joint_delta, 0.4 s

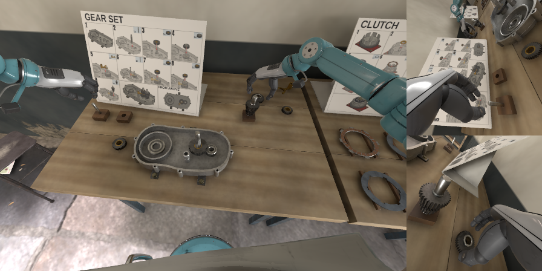R joints 78 43 -70 62 97 -54 -42, 644 -285 35, 4 0 -100, 64 77 3, 60, tips 15 9 124, 24 84 126, 6 84 125. L joints 72 56 -57 80 98 -57 -65, 620 325 105, 37 6 -93, -33 94 -7, 23, tips 15 -28 125, 23 -65 125, 6 -66 125. Torso joints 255. Base. Head -6 55. Camera 161 -8 478, 57 -6 -82, -11 -99 0

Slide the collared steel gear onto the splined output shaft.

R493464502432510483467490t500505500i500495500m500495500 L500500500500501500499501t500500500i500500500m500500500 B500500500 E501500
